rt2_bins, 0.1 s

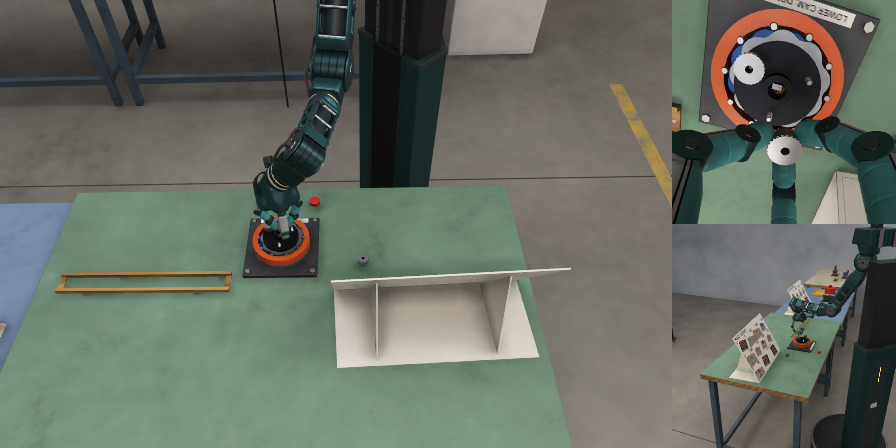R 451 203 914, 1 0 -100, -57 82 0, 19, tips 0 -18 152, 16 9 152, -15 9 152. Base. Camera 835 894 1859, -39 -50 -77, -76 65 -4

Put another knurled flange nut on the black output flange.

0 128 128 128 128 128 128 248 128 128 128 128 127 127 127 128 129 130 128 129
